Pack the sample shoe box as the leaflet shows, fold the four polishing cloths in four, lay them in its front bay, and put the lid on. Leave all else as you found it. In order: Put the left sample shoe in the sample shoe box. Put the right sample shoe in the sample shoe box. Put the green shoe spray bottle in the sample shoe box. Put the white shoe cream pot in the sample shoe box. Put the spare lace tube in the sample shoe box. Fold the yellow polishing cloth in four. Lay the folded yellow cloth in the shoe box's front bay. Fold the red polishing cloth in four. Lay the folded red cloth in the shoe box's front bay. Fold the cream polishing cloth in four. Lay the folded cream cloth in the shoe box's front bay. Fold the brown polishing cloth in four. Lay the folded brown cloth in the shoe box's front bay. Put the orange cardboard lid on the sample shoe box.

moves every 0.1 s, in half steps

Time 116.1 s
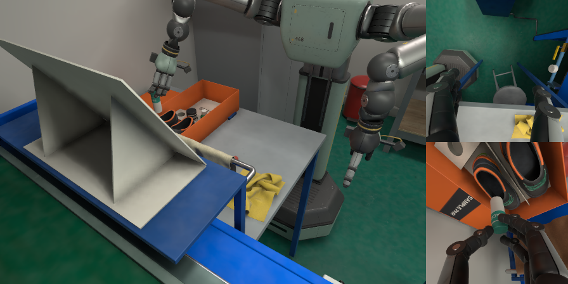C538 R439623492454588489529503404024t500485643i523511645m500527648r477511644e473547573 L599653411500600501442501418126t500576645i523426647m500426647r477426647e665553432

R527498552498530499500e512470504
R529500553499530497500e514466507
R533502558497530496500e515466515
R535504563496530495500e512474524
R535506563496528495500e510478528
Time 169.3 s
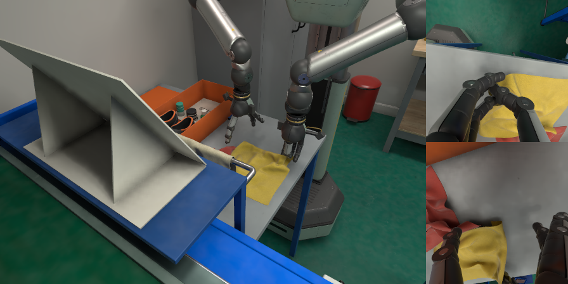C538 R518661475500600500571500570126t500426645i523598633m500573647r477601631e485550529 L557664439500600500448500415000t500496641i523505644m500483652r477505644e619551433

Rt500501500m500499500
R502500501499498502500t500505502i500503497m500493502r500499500
R504500500t500502500i500504496m500498500r500500499
R504500500500498500500t500504500m500496500r500501499
Rt500503499m500498499
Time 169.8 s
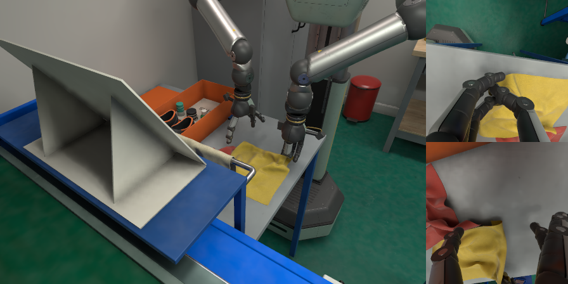C538 R518662474500600500570500571120t500430645i523598633m500568647r477602629e486550528 L557664439500600500448500415000t500496641i523505644m500483652r477505644e619551433

R502500501500498500500t500504499m500497499
R504500500m500497499
R504500500500498500500t500504500m500496500
Rm500495500
R502500501500498500500t500504500m500495500
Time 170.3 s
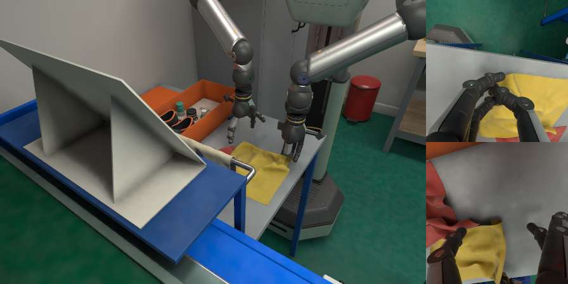C538 R519662474500600500569500572109t500435645i523598633m500561647r477603629e486550528 L557664439500600500448500415000t500496641i523505644m500483652r477505644e619551433

R503500499t500506500m500495500
R503500499498498499500t500509500m500495500
R504500500498496499500t500509500m500495500
Rt500508500m500495500
Rt500507500m500495500
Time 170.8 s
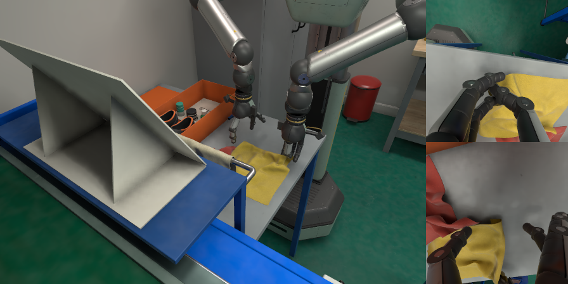C538 R520662473500600500567500574091t500445645i523598633m500554647r477603629e487551528 L557664439500600500448500415000t500496641i523505644m500483652r477505644e619551433

R502500501499498502500t500506500m500495500
R503500499t500507500m500495500
R504500500500498500500t500506500m500495500
Rt500507500m500495500
R502500501500498500500t500506500m500495500
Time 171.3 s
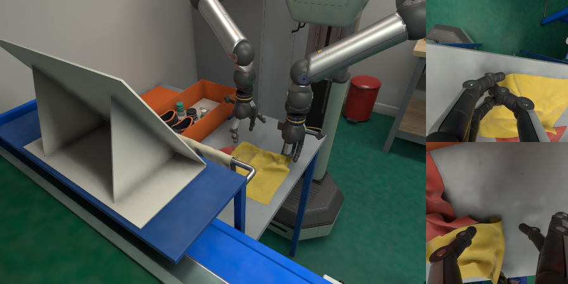C538 R520663473500600500566500575075t500454645i523598633m500547646r477603629e487551527 L557664439500600500448500415000t500496641i523505644m500483652r477505644e619551433

R503500499t500507500m500495500
R504500500500498500500m500494500
R504500500500496500500t500506500m500495500
Rm500495500
R504500502t500504500m500495500
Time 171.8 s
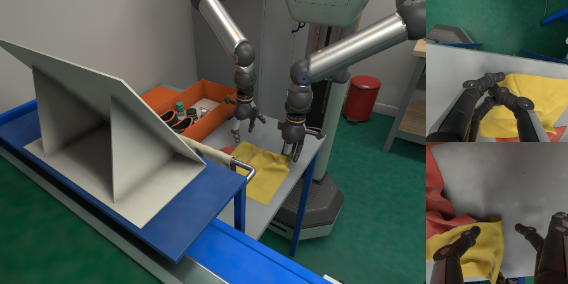C538 R520663472500600500564500577061t500461645i523598633m500539647r477603629e488551526 L557664439500600500448500415000t500496641i523505644m500483652r477505644e619551433

R504500502500498500500t500505500m500495500
R503500499t500505500m500495500
R503500499500498500500t500505500m500495500
Rt500505500m500495500
R504500502499498502500t500506500m500495500
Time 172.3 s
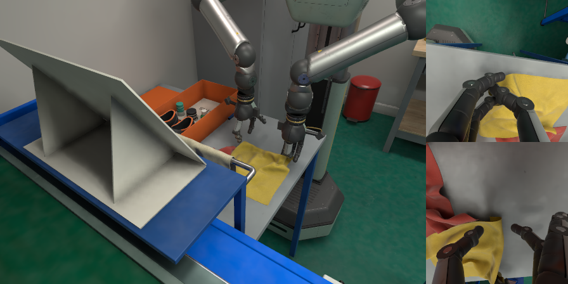C538 R521664472500600500563500578047t500467645i523598633m500532647r477603629e488551526 L557664439500600500448500415000t500496641i523505644m500483652r477505644e619551433

Rt500506500m500495500
R503500499500498500500t500506500m500495500
R503500499500498500500t500506499m500495500
R502500501500498500500t500506499m500495500
R502500501500498500500t500506500m500495500
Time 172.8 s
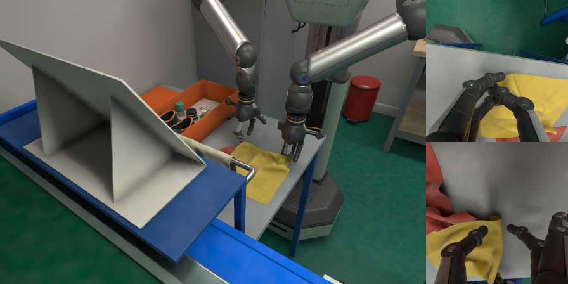C538 R521664471500600500561500579032t500475645i523598633m500525647r477603629e489551525 L557664439500600501448500415000t500496641i523505644m500483652r477505644e619551433

Rt500504500m500495500
Rt500501500m500498500
Rt500504499i500504496m500494499r500499501
Rt500501500i500505496m500498500r500500501
Rt500503499m500496499
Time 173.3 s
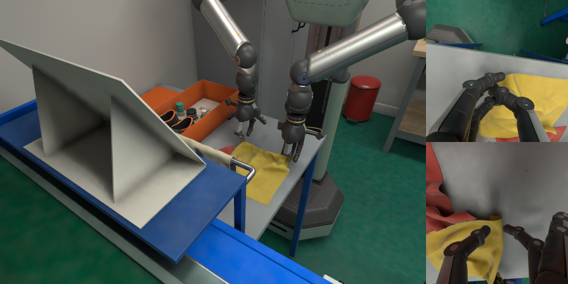C538 R522664471500600500561500579023t500479645i523599632m500519646r477603629e489552525 L557664439500600500448500415000t500496641i523505644m500483652r477505644e619551433

Rt500499500i500503498m500500501
Rt500499500i500503497
Rr500501499
hold
hold
Rr500502498
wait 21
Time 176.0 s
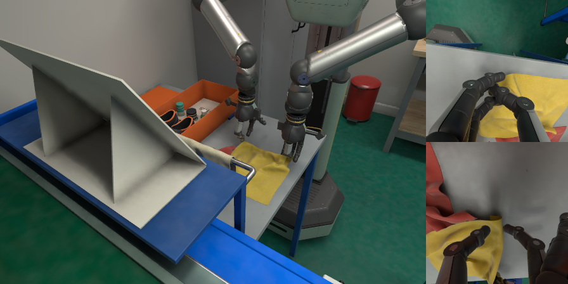C538 R522664471500600500561500579023t500479644i523603629m500520647r477601631e489552525 L557664439500600500448500415000t500496641i523505644m500483652r477505644e619551433

R503502504
R504506502
R502510501
R502514501
R504516500500498500500
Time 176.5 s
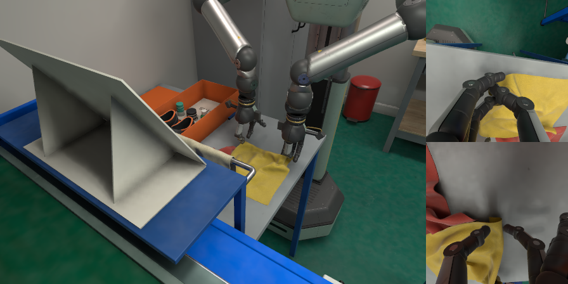C538 R522667471500600500561500579023t500479644i523603629m500520647r477601631e490553525 L557664439500600500448500415000t500496641i523505644m500483652r477505644e619551433

R504516500
R504516500
R504514502
R504512502
R502508501
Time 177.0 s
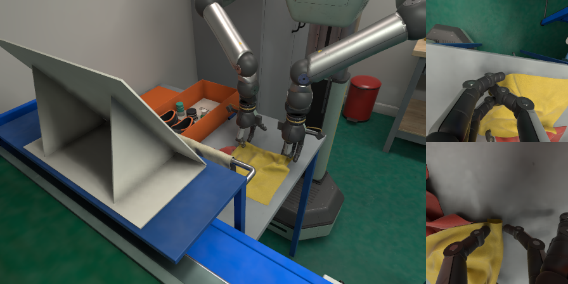C538 R523672471500600500561500580023t500479644i523603629m500520647r477601631e491556524 L557664439500600500448500415000t500496641i523505644m500483652r477505644e619551433

hold
hold
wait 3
R501502503
hold
R502504501
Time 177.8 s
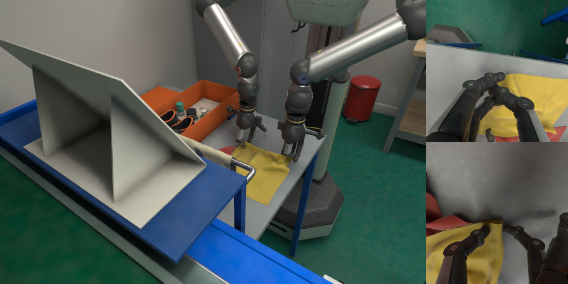C538 R523672471500600500561500580023t500479644i523603629m500520647r477601631e492557524 L557664439500600500448500415000t500496641i523505644m500483652r477505644e619551433

R502504501
R501504503
R501502503
hold
Rt500500501m500500499
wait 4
Rt500500501r500502498
Rt500501500m500499500
R501504503t500504499i500497503m500494499r500500499
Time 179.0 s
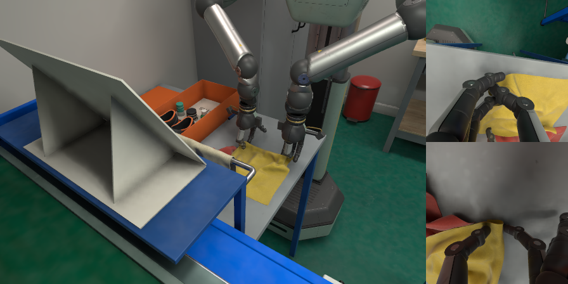C538 R523673471499600499561501580022t500480645i523603629m500519646r477601631e492557523 L557664439500600500448500415000t500496641i523505644m500483652r477505644e619551433

Rt500502500i500500501m500499501r500502498
Rt500501500
Rt500504499i500499500m500496499r500503497
Rt500507498i500496503m500490496r500499500
Rt500509497i500494505m500488495r500496503
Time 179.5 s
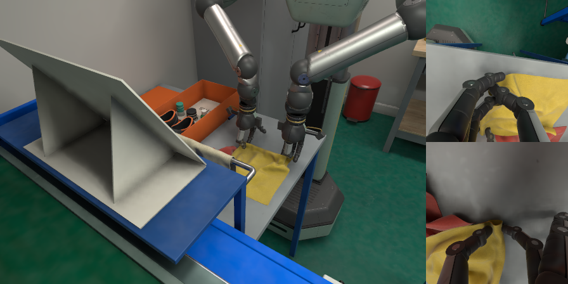C538 R523673471499600499561501580012t500484644i523598633m500514645r477598634e492557523 L557664439500600500448500415000t500496641i523505644m500483652r477505644e619551433

Rt500507498i500494505r500495504
Ri500496503m500493498r500496503
R503502504t500504499i500497502r500497502
Ri500497502
R501502503t500503500m500497500
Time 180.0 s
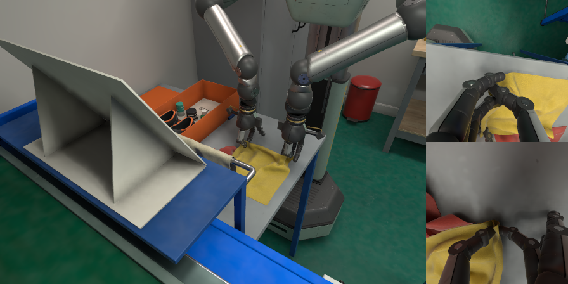C538 R523673471500600500561501580001t500489642i523590639m500508643r477588641e492558523 L557664439500600500448500415000t500496641i523505644m500483652r477505644e619551433

Rt500501500i500497502m500499500r500501499
R501504503i500499501m500499500r500503498
Rt500504499m500495498
Rm500494498
Rt500504499r500502498
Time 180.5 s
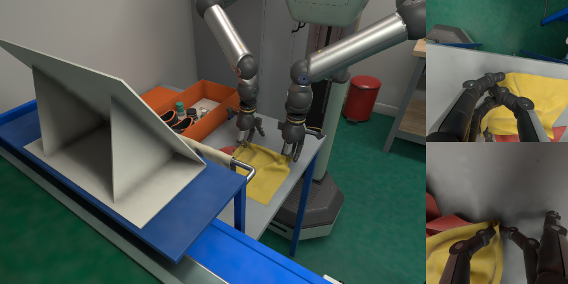C538 R523673471499600499561501580001t500490643i523589640m500508644r477588641e492558523 L557664439500600500448500415000t500496641i523505644m500483652r477505644e619551433

R502502505r500501499
Rt500504499m500493498
hold
R501504503t500505499
hold
Rm500493497
Rt500505498
Rm500492497
R500502504
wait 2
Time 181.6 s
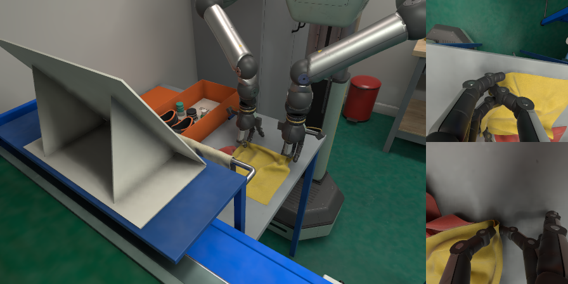C538 R523673471500600500561501580001t500490643i523589640m500508644r477585643e492557523 L557664439500600500448500415000t500496641i523505644m500483652r477505644e619551433

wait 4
R501500503
R501496503
R501492503
R499486502
R499482502501500498500t500506498
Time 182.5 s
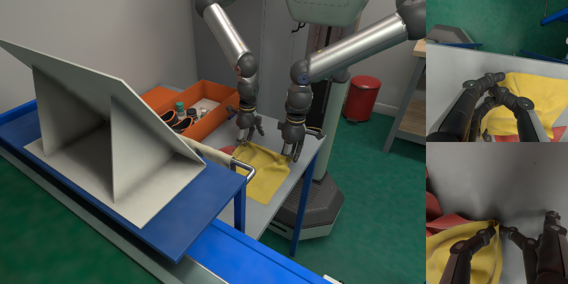C538 R523671471500600500561500580001t500490643i523589640m500508644r477585643e492557524 L557664439500600501448500415000t500496641i523505644m500483652r477505644e619551433

R499482502
R499482502
R499482502
R499482502
R501484503
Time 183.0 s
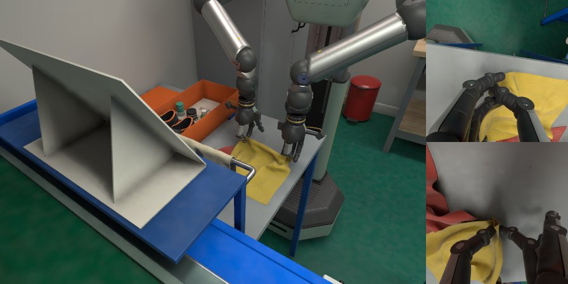C538 R522667471500600500561500580000t500490643i523589640m500508645r477585643e490554524 L557664439500600500448500415000t500496641i523505644m500483652r477505644e619551433

R501488503
R501490503
hold
hold
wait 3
R501494503 L503492504
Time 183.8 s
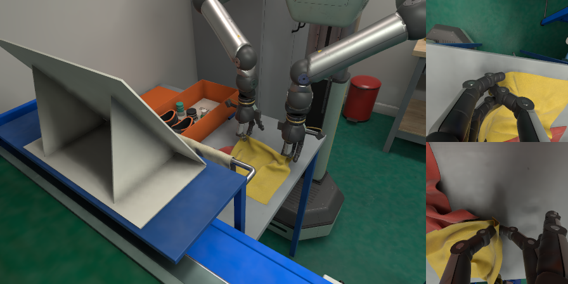C538 R522665471500600500561499580000t500490643i523589640m500508645r477585643e490553525 L557664439500600501448500415000t500496641i523505644m500483652r477505644e619551433

R500486504 L506484505
R499478506 L507474508498502499500
R500474509 L507468508
R501468512499500502500 L508464511
R501466512 L511460513500502500500
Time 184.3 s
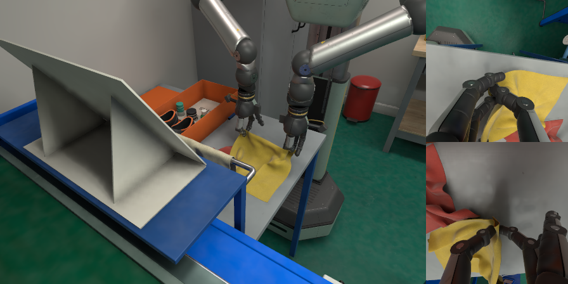C538 R522660472500600500561500580000t500490643i523589640m500508645r477585643e488549526 L559658441500600500447500415000t500496641i523505644m500483652r477505644e621547431

R502466513 L511458513
R502466513499498502500 L511460513497502501500
R503466515 L510460514497502501500
R505466516 L512462515
R504464513 L512462515500502500500
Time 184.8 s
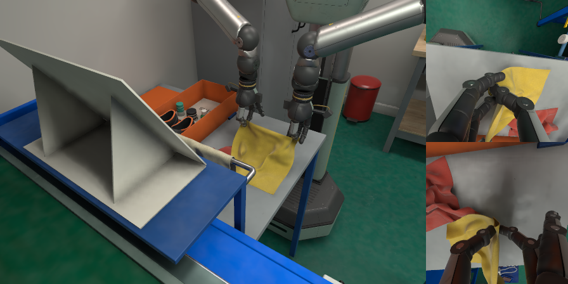C538 R522651476499600499560501580000t500490643i523589640m500508645r477585643e485544529 L562647444499600498446498416000t500496641i523505644m500483652r477505644e626541430

R504466513e495490502 L514462516e505474498
R505466516e494476508 L514460516501502498500
R507464517500498500500 L514460516
R507464517 L514462516
R508466520 L518464518501502498500
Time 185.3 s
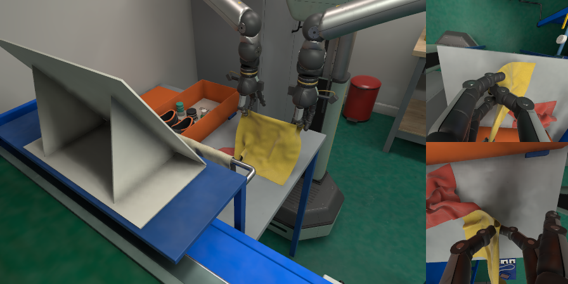C538 R524641479499600499559501581000t500490643i523589640m500508645r477585643e482538532 L565637448499600499444499417000t500496641i523505644m500483652r477505645e628533429

R509464518501500498500 L516460517
R509466521e496468507 L515462519e505472503
R509466521e501456503 L517464520500502500500e507464504
R511466522e500464504 L518464521e510466503
R511466522e498474508 L517466523501502498500e509476500
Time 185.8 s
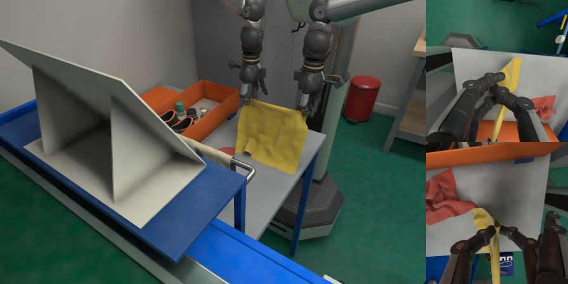C538 R526632484500600499559501581000t500490643i523589640m500508645r477585643e481529534 L569627453500600499443499418000t500496641i523505644m500483652r477504645e632525429

R512470524503498499500e501470507 L517468523e506480501
R513472523e504462505 L516468522e504466505
R513472523e503468506 L517472523e503460506
R516472526e500478509 L520472526r500501499e506466505
R516474529 L521472529
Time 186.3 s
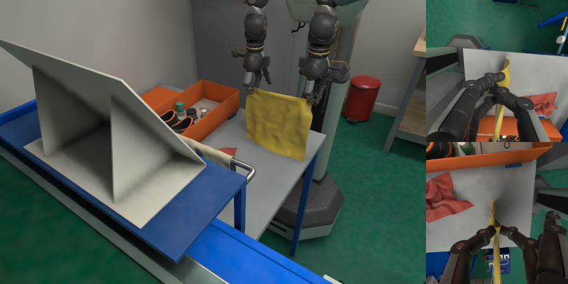C538 R530624490500600500559500581000t500490643i523589640m500508645r477585643e481521536 L574619459500600499442499418000t500496641i523505644m500483652r477504645e633516431

R516476529 L521474529
R518478530 L522476527
R520478531 L521476529
R521480533e503474506 L523478530
R519482533e509462505 L523480530
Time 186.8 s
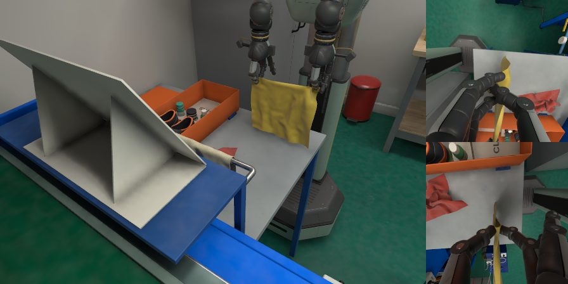C538 R535618498500600500559500581000t500490644i523589640m500508645r477585643e481516538 L579612467500600499442499418000t500496641i523505644m500483652r477504645e636512431

R519484528e507470504 L522482527
R515488524 L518486521
R511492517500500500500 L512490515
R506496510
L503498504
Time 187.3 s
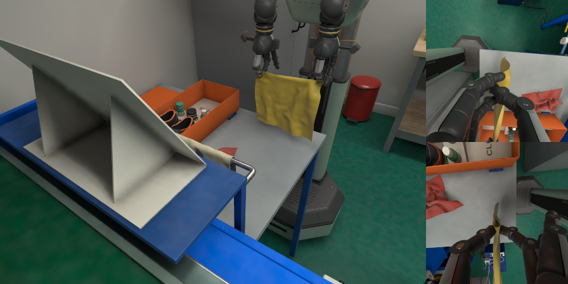C538 R538615503500600500559500581000t500490644i523589640m500508645r477585643e483512539 L582609472500600499442499418000t500496641i523505644m500483652r477504645e637510432

hold
hold
hold
hold
hold
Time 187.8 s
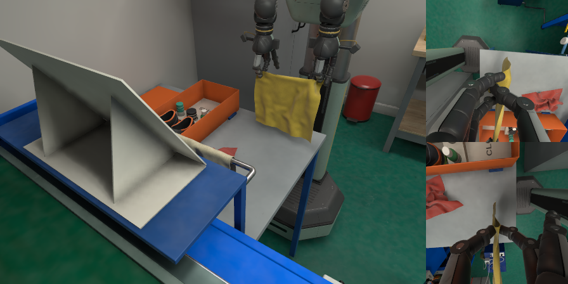C538 R538615503500600500559500581000t500490644i523589640m500508645r477585643e483512539 L583609472500600499442500418000t500496641i523505644m500483652r477504645e637510432

hold
hold
hold
hold
hold
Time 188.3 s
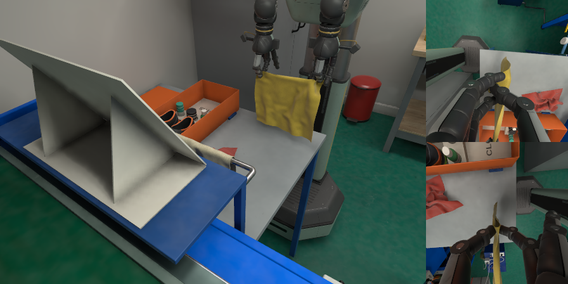C538 R538615503500600500559500581000t500490644i523589640m500508645r477585643e483512539 L583609472500600499442500418000t500496641i523505644m500483652r477504645e637510432

hold
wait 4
R498504499 L498504499502500501500
R496508495 L494508495
R492512489 L492512489
R490516484 L489516487
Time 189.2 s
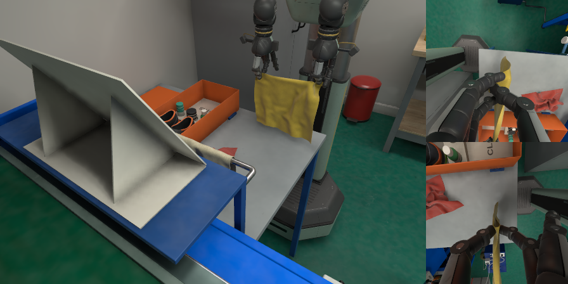C538 R537617501500600501559500581000t500490644i523589640m500508645r477585643e483513538 L581611470500600500442500419000t500496641i523505644m500483652r477504645e637512432

R490520481500498500500 L483520485500500500500
R488522480 L484520483
R488520480 L485520481
R488520480 L485520481
R486520479 L485520481e492510498
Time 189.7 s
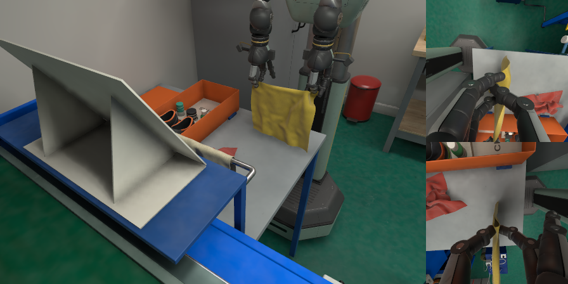C538 R534623496500600501558499582000t500490644i523589640m500508645r477585643e483517536 L577617465501600500442501419000t500496641i523505644m500483652r477504644e634516431

R485518481 L485520481e492508498
R485518481 L483518480
R485518481 L486518479
R486518479 L486518479
R486518479 L486518479
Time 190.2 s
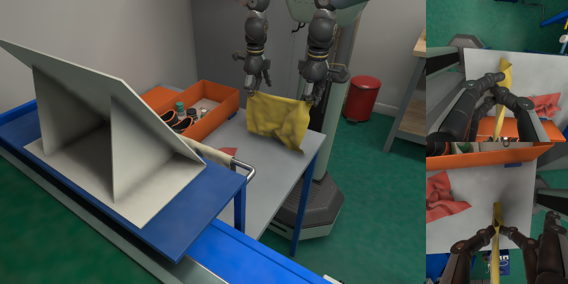C538 R529628490500600501558499582000t500490644i523589640m500508645r477585643e483521534 L573622459501600500442501419000t500496641i523505644m500483652r477504644e632519430

R486518479 L485518481
R483518480 L483518480
R483518480 L484518478
R486518479 L486518479
R488518480e506508489 L487518482
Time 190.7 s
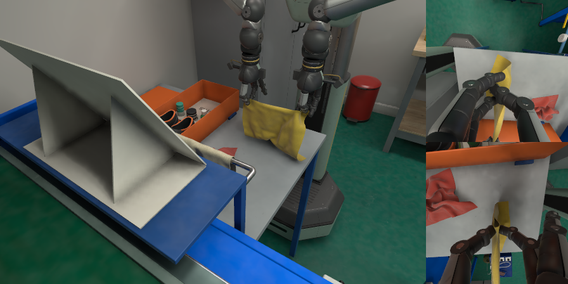C538 R525634483500600501558499582000t500490644i523589640m500508645r477585643e484524532 L568628453501600500442501419000t500496641i523505644m500483652r477504644e629523430

R485520481e506508489 L487518482
R485520481 L486520479
R487518482 L486520479
R485518481 L485520481
R485520481 L485518481
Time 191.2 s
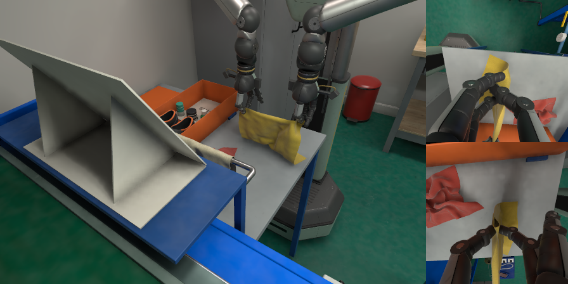C538 R521640477500600501558499582000t500490644i523589640m500508645r477585643e485527529 L564634447501600500442501419000t500496641i523505644m500483652r477504644e626526430

R485520481 L487520482
R487520482 L487520482
R488520480 L486518479
R486518479 L486518479
R485518481 L487520482
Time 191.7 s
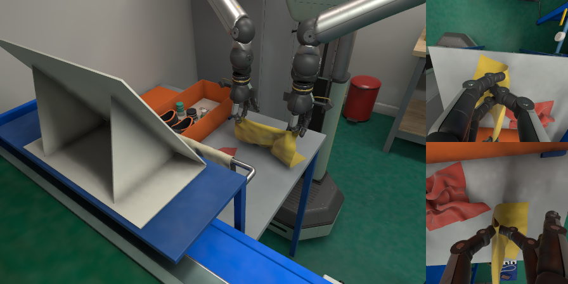C538 R517646471500600501558499582000t500490644i523589640m500508645r477585643e487532526 L560639441501600501442501419000t500496641i523505644m500483652r477504644e622530431

R487520482 L487520482
R489520483 L487518482
R490516486 L490516486
R491512491 L492512489
R494508495 L495508493
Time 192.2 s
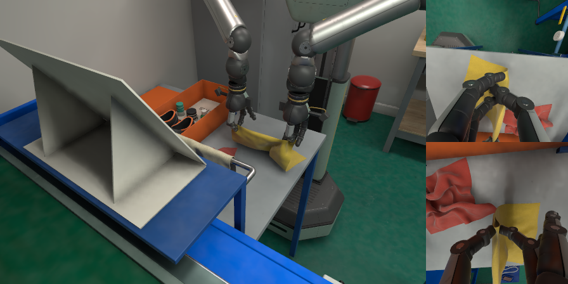C538 R513651467500600501558499582000t500490644i523589640m500508645r477585643e489536523 L556645436501600501442501419000t500496641i523505644m500483652r477505644e619534432

R497502496497500501500
hold
R501498503 L501498503499500502500
hold
hold
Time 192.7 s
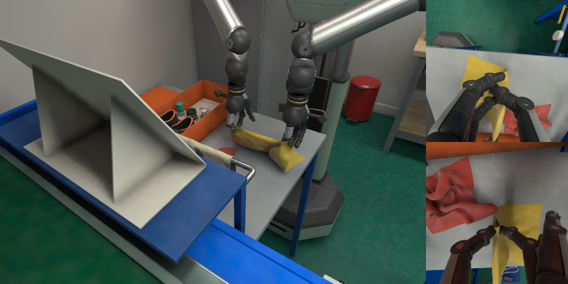C538 R513652466500600500558501582000t500490644i523589640m500508645r477585643e489536523 L556645435500600500442500419000t500496641i523505644m500483652r477505644e619534432

hold
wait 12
R503498506503500499500 L504500505503500499500
R508500511505500496500 L507500508504498497500e495500502
R510502514507500495500 L510502512504498497500e495498502
R510502519510500494500 L510504514504498497500
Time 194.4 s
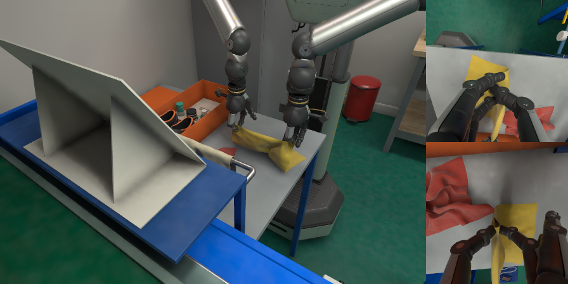C538 R514652468503600504558495582000t500490644i523589640m500508645r477585643e489537523 L557646437501600503443503418000t500496641i523505644m500483652r477505644e619534432

R514504521511500492500 L514506516505496496500
R516508522512500490500 L515510519507496495500
R516508522514500491500 L515510519507496495500
R516508522514500491500 L514512516507496495500
R516508522511502492500 L514512516507496495500
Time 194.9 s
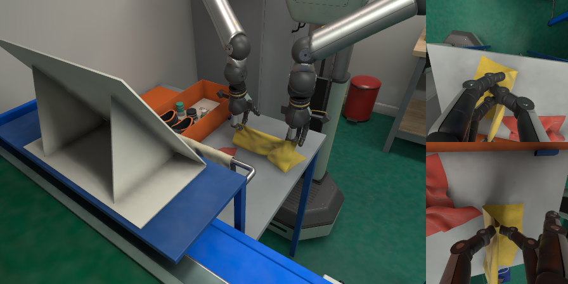C538 R518654474511598515557481580000t500490643i523589640m500508645r477585642e491539521 L561649441506599509446511416000t500496641i523505644m500483652r477504644e619536432

R516510522511500492500 L516512517505496494500
R514510521511500492500 L514514516505498496500
R514512521511500492500 L514518516506498497500
R515514519511500492500 L514520516507496495500
R515516519511500492500 L513520514505496494500
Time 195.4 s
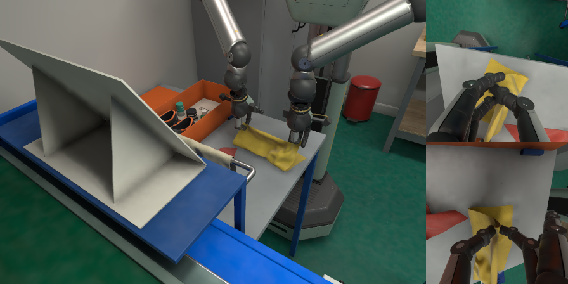C538 R523658479518595526555468577000t500490643i523589640m500508645r477585642e493543520 L564654446511598515449519416000t500496641i523505644m500483652r477504644e618540432

R513514518511500492500 L513520514505496494500
R511514517511500492500 L513522514507496495500
R511516517510500494500 L511522513506496497500
R512516515507500495500 L511522510505496496500
R510514514507500495500 L509522509503496495500
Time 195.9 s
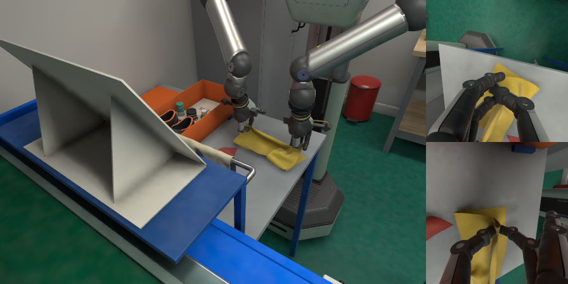C538 R526662483524591534553458574001t500490643i523589640m500508645r477585642e496549517 L567661449515597521454526415000t500496641i523505644m500483652r477504644e617546433

R509516514506500497500 L509524509502496496500
R507514513506500497500 L507522508504498497500
R506512510505500496500 L508520506504498497500
R504508509504500497500 L506516505501498498500
R501506507503500499500 L505510503501498498500
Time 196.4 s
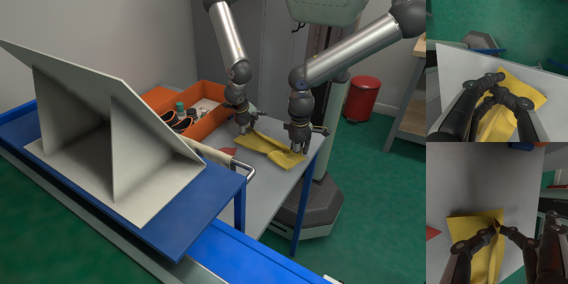C538 R527666485527588538551453572001t500490643i523589640m500508645r477585642e499553516 L568666450517596524456529415000t500496641i523505644m500483652r477504645e615550434

L504504502
hold
R501498503
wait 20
Lm500522492
hold
hold
hold
hold
hold
hold
hold
hold
hold
hold
hold
hold
hold
hold
hold
hold
hold
